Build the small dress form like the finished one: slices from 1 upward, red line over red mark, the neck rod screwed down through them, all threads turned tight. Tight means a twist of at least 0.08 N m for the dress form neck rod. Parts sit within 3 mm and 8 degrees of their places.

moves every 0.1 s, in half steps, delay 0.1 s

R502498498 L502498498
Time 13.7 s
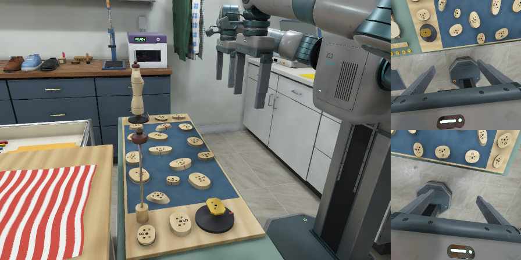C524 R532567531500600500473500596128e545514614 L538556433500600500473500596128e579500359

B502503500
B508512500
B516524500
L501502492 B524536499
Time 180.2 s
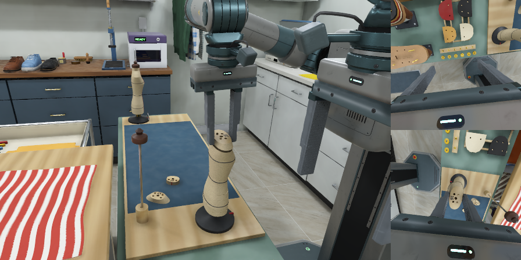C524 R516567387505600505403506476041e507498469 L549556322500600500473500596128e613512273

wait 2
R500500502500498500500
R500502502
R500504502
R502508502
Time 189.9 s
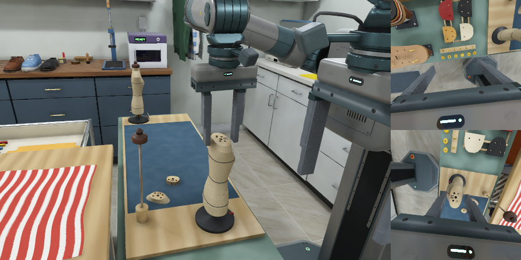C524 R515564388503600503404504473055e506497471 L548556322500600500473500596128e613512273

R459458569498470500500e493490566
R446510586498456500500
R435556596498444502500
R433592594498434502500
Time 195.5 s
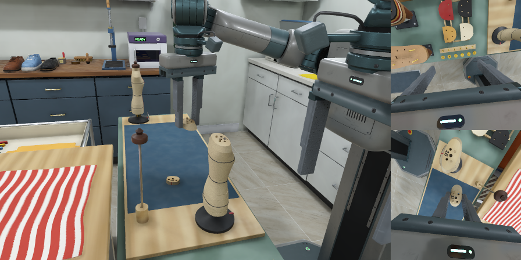C524 R498563404500600500412500453036e503502489 L549556322500600500473500596128e614512273

R586490418500534498500e518474411
R567516439500522500500
R543528465
R523524484498504500500
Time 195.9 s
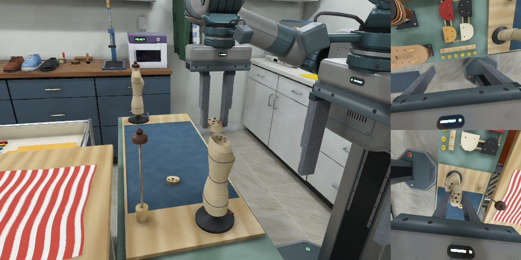C524 R513559389500600501404500474036e506495474 L549556321500600500473500596128e614512273

R510514495
hold
hold
hold
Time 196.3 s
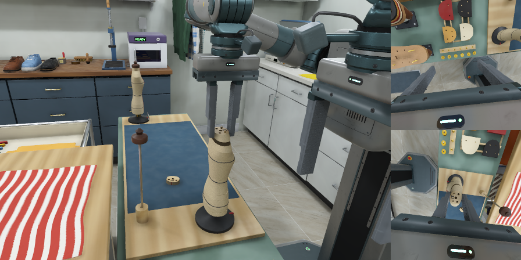C524 R515563387500600500403500475036e506497472 L548556322500600500473500596128e613512273

hold
R504500502
R504504502
R504508502
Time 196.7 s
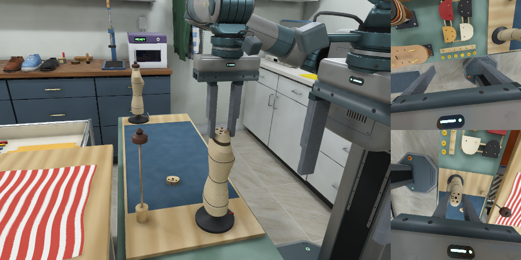C524 R516563387500600500403500475036e506497472 L549556322500600500473500596128e614512273

R502508504
R502508504
R500506504
hold
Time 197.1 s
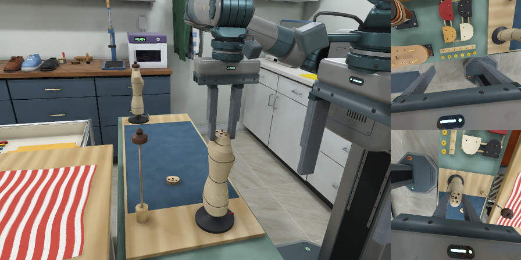C524 R516565387500600500403500475036e506498472 L549556322500600500473500596128e614512273

hold
R502500502500500500514
hold
hold
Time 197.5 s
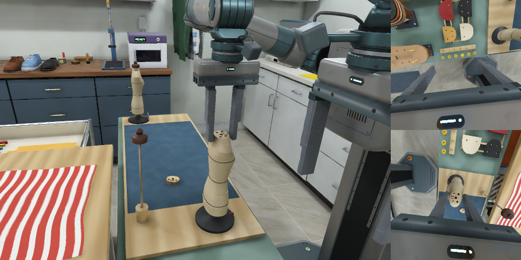C524 R516565387500600500403500475050e506498472 L549556322500600500473500596128e614512273

hold
R502494506
R496474526500506500500
R490458551500516500500
R490472584500538500500
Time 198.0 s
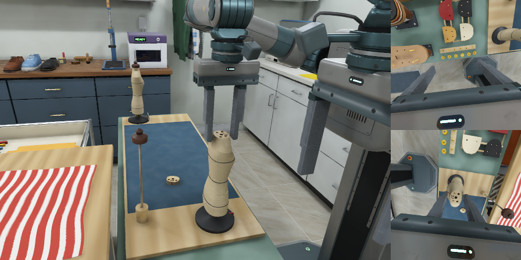C524 R516564388500600500403500476050e506498472 L549556322500600500473500596128e614512273

R493510604500560500500e493492598
R494554608500582500500
R489580601500596500500
R476592589500606500500
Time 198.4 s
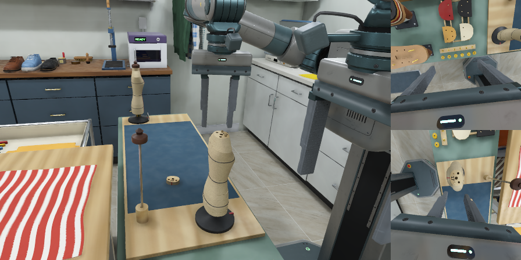C524 R514564403500600500400500506050e505496488 L549556322500600500473500596128e613512273

R460594579500610500500e493534572
R441588570500614500500
R427584561500614500497
R420586552500614500500
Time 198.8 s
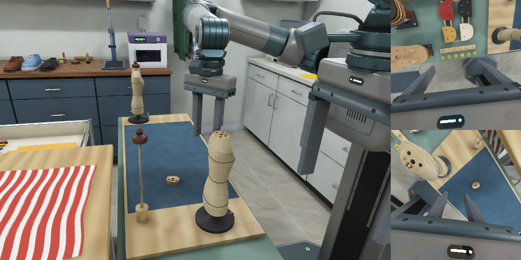C524 R508580417500600500423500564050e504501501 L549556322500600500473500596128e614512273

R419592546500610500500
R421606540500604500500e491558519
R429614535500594502500e489564507
R446610526500574502500e490562499
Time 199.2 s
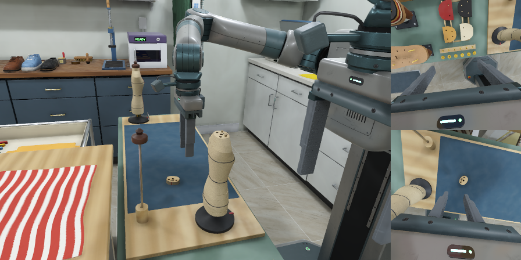C524 R494596425501600500479500598047e502510507 L549556322500600500473500596128e614512273

R463596517500550502500e492556499
R479570511498526502500e494542496
R489546507
R496522504
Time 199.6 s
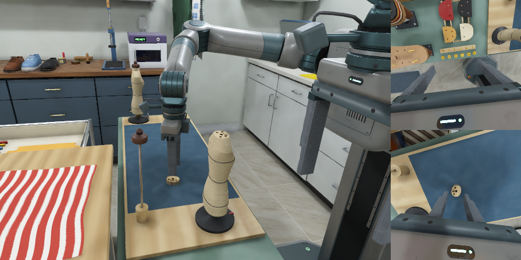C524 R486615428500600500515500599047e501520508 L549556322500600500473500596128e614512273

hold
hold
hold
R502510500
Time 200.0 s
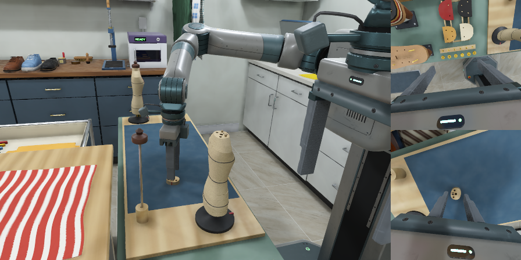C524 R485616428500600500515500599047e501521508 L549556322500600500473500596128e614512273

R502524502
R502534502
R500532502
R500524502
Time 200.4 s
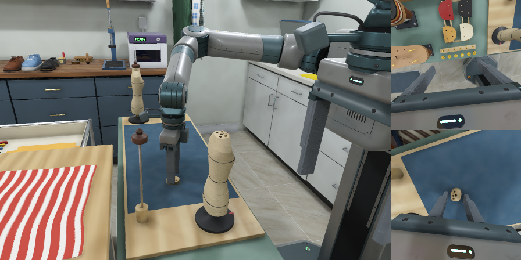C524 R485621428500600500515500599047e501523507 L549556322500600500473500596128e614512273

R502518502
hold
R502504502
hold
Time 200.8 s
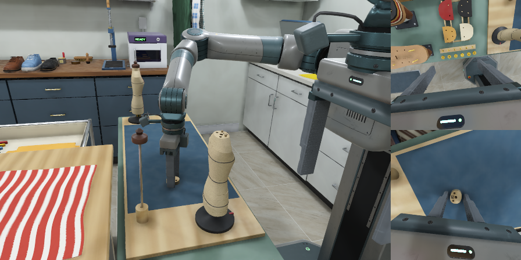C524 R485624428500600500515500599047e500526507 L549556322500600500473500596128e614512273

R502500502500500500481
hold
hold
hold
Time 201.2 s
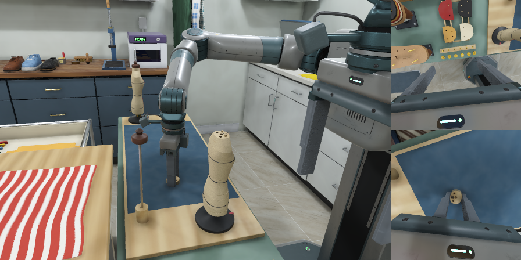C524 R485624428500600500515500599033e500526507 L549556322500600500473500596128e614512273

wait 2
R496460496500492500500
R493420491500480500500e502458496
R491376483500456500500e505430490
R497358480500434500500
R508352471500412500500
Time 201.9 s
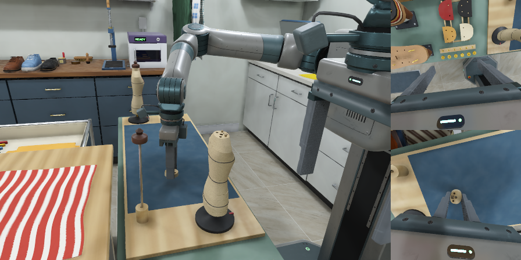C524 R484614427500600500505500600033e501520507 L548556322500600500473500596128e614512273

R521358463502400500500
R539372455502392500500
R552382448502388500500e507446456
R562392440500386500500e508450448
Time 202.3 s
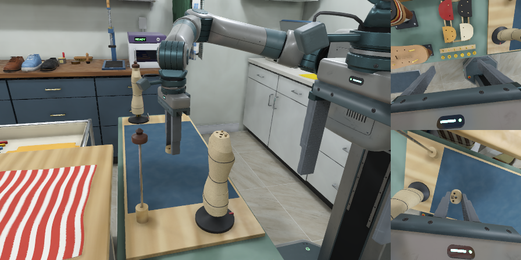C524 R488587420499600500444500583033e502506502 L549556322500600500473500596128e614512273

R567396435500386500500e508454440
R569398429500388498500e509460432
R570400423500392498500e510464420
R574404415500398498500e514462411
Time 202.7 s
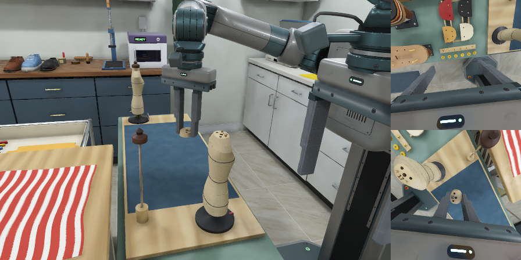C524 R497571410499600500408499538033e504499495 L549556322500600500473500596128e614512273

R579416407500410500500
R574450413500432500500
R565488426498458500500
R544514451498480500500
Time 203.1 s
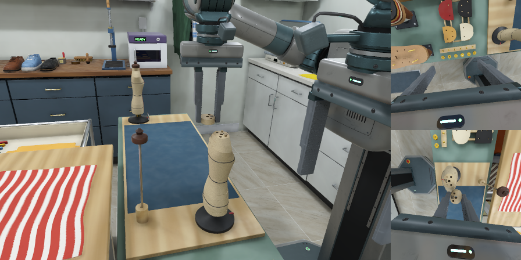C524 R511557392500600501402500481033e507493476 L549556322500600500473500596128e614512273

R526518472
R513512491
R506506498
hold
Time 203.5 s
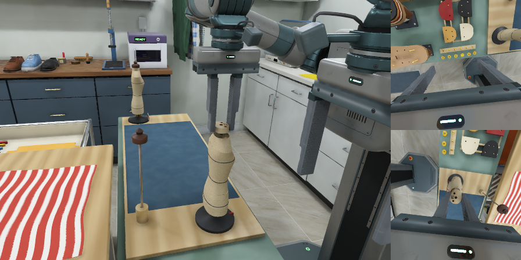C524 R515559387500600500403500475033e507495472 L548556322500600500473500596128e613512273

hold
hold
hold
R502502504
R502504504
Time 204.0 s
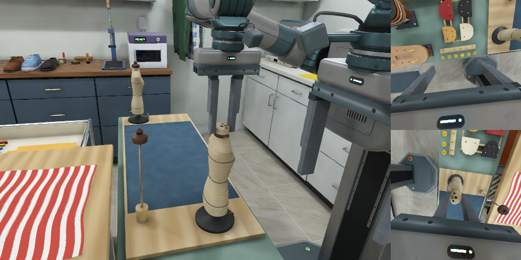C524 R516560387500600500403500476033e507495472 L549556322500600500473500596128e614512273

R502508504
R502508502
R502508502
R502506502
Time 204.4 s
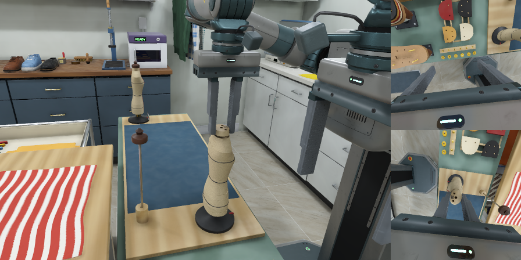C524 R516561387500600500403500476033e507496472 L549556322500600500473500596128e614512273

hold
hold
R502500504
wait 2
R502500502500500500514
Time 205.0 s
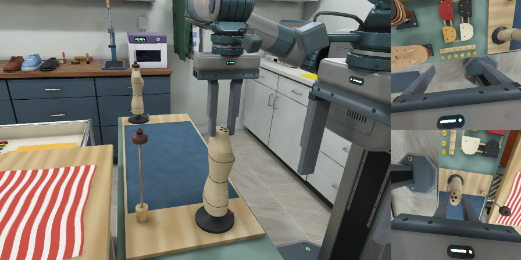C524 R516562387500600500403500476033e506496472 L549556322500600500473500596128e614512273

hold
hold
hold
R500480504500496500500
R494448506500488500500e508476499
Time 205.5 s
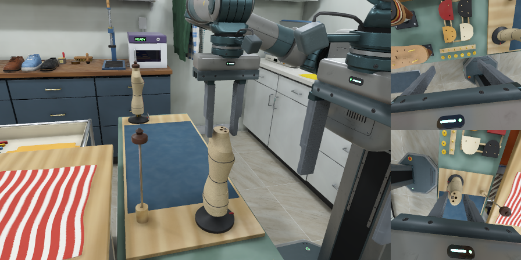C524 R516562387500600500403500476047e506496472 L549556322500600500473500596128e614512273

R470430506500468500500e510472499
R431438505502442502500
R399464505502420502507e493528487
R382488500502406502500
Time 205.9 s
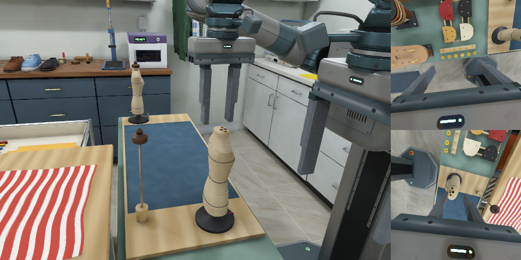C524 R509552387500600500411500455047e507494472 L549556322500600500473500596128e614512273

R378504497502402502500
R378508493502402504500
R378506489502406504500
R387508488502424504500
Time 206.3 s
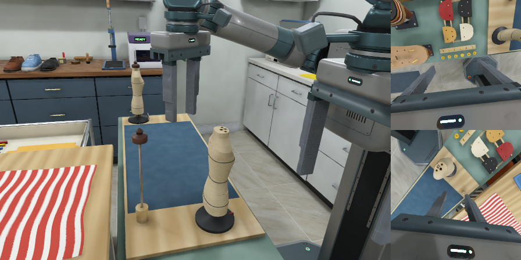C524 R490552387499600501443501418054e506500469 L548556322500600500473500596128e613512273

R400512491500446504503e508516450
R428516497500470504500
R454516505
hold
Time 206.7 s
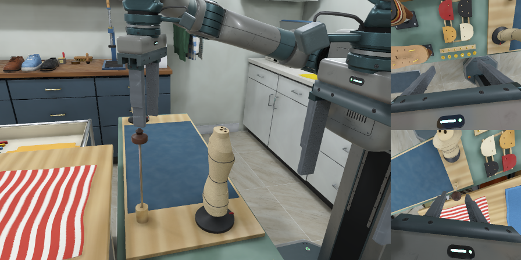C524 R472555384498600501478501402057e507504461 L549556321500600500473500596128e614512273

R494504506
hold
hold
hold
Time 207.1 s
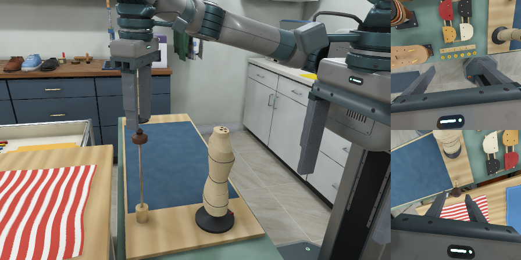C524 R470556385497600501478500402057e507504461 L549556322500600500473500596128e614512273

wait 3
R502498504
hold
hold
R504510502
R504520502
R502532502
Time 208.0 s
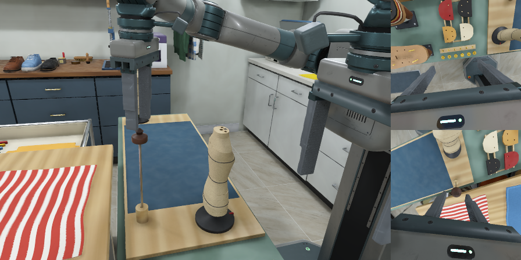C524 R470557385497600501478500402057e507505461 L549556322500600500473500596128e614512273

R502536502
R502536502
R504532502
R502522502
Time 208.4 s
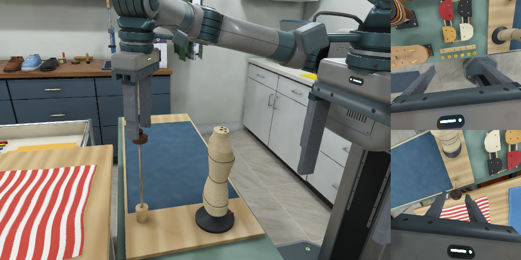C524 R470562385497600501478500402057e506508462 L549556322500600500473500596128e614512273

R502514502
R502508502
hold
hold
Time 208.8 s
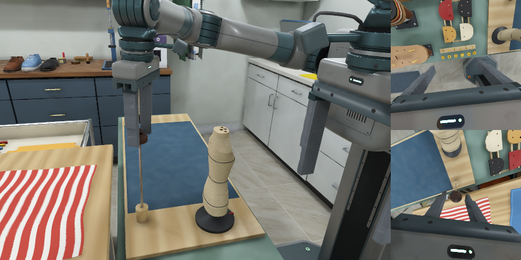C524 R470566385497600501478500402057e505510462 L549556322500600500473500596128e614512273

hold
R502498504500500500469
hold
hold
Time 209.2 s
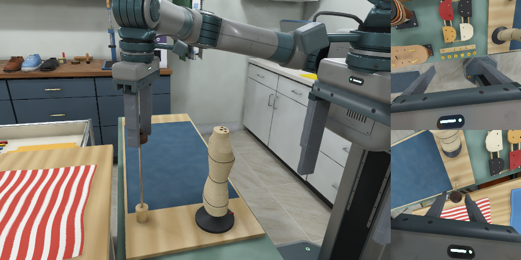C524 R470566385497600501478501402039e505510462 L549556322500600500473500596128e614512273

hold
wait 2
R502480502
R504460502
R504430500
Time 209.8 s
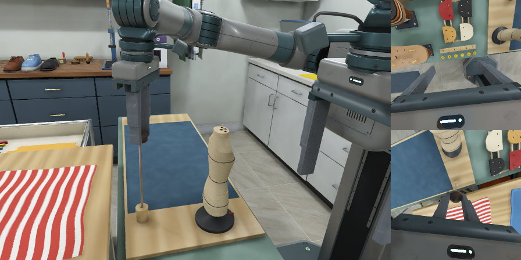C524 R470564385497600501478501402034e505509462 L548556322500600500473500596128e614512273

R506408500e520448473
R508376501e528432466
R514354501e539418461
R526338502500498500500e545414457
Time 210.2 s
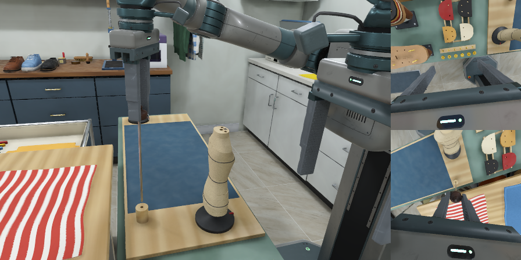C524 R471549384497600501478501402034e508502460 L549556322500600500473500596128e614512273

R540336501500498498500e555408456
R564342503e558398470
R588356502500500498500e561394488
R612372502e561394510
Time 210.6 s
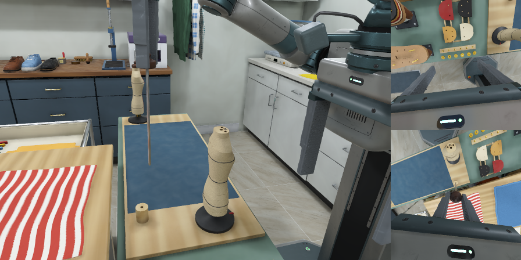C524 R480519384498600501479501402034e519481454 L549556322500600500473500596128e614512273

R628384503498500498500e557402518
R636394506e561404522
R638402508498500496500e559418520
R626428511e546436523
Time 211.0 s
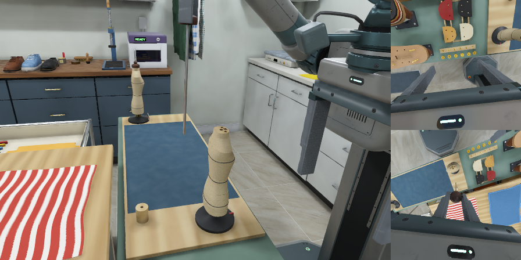C524 R499502384498600501479500402034e526467458 L549556322500600500473500596128e614512273

R607458516e526460528
R575488517
R543506517
R519510511
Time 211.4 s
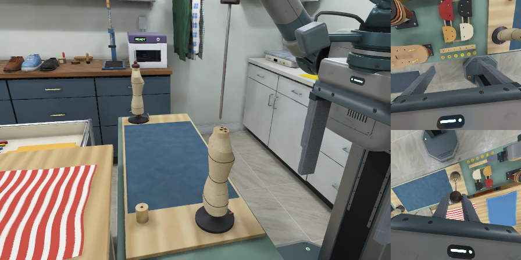C524 R516495386499600500479500402034e532457463 L549556322500600500473500596128e613512273

hold
hold
hold
hold
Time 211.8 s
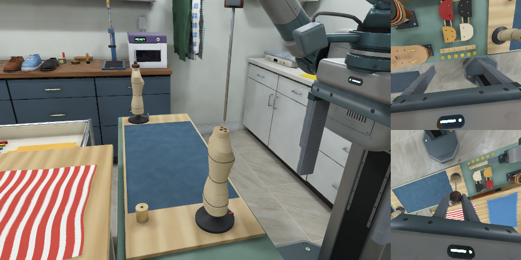C524 R517496386500600500479500402034e532458465 L548556322500600500473500596128e613512273

hold
R498502504
R496506504
R494510504
R496512504
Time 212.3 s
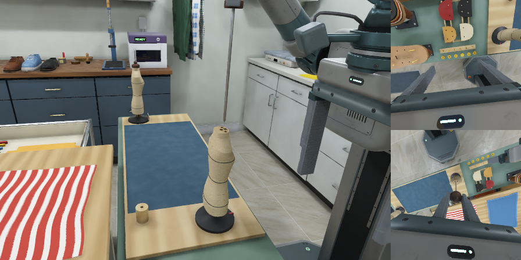C524 R517497387500600500479500402034e531458465 L549556322500600500473500596128e613512273

R496512504
R498512504498500500500
R500512504
R502512504
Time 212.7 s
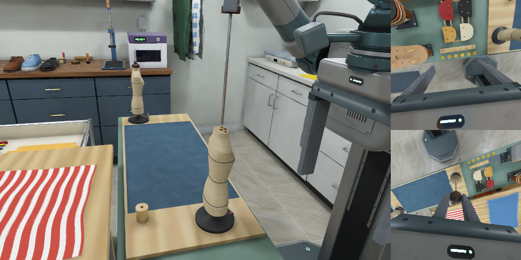C524 R516499386500600500479500402034e530459467 L549556322500600500473500596128e613512273

R502512504
R502512504
R502512504
R502512504
